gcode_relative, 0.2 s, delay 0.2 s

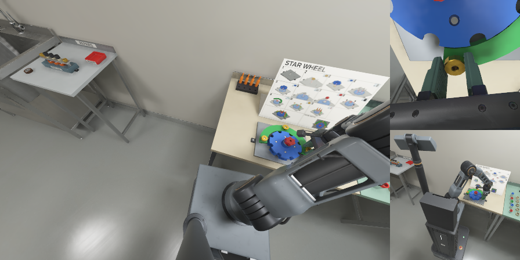R 338 -290 65, 0 0 -100, 100 7 0, 27. Base. Head 12 60. Camera 5 180 638, 49 10 -87, 21 -98 0

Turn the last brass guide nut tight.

G91 G1 X0.0 Y0.0 Z0.0 A0.0 B0.0 C-24.2 S0.1
